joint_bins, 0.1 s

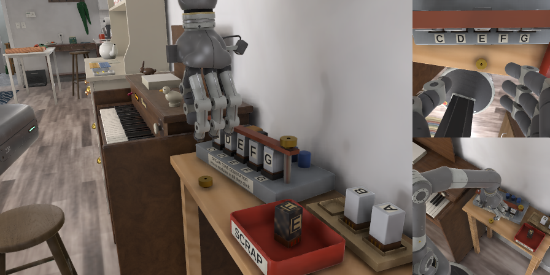R joints -25 15 -25 117 -7 58 52, 517 18 942, 1 0 -100, 30 -96 0, 81, tips 0 -60 176, 30 45 178, 0 45 178, -30 45 178. Torso joints 692. Camera 436 -642 1130, 12 94 -32, 99 -14 -4

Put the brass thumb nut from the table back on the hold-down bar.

131 134 130 132 136 116 126 113 128 130 128 128 125 128 128 127 128 128 126 128 128
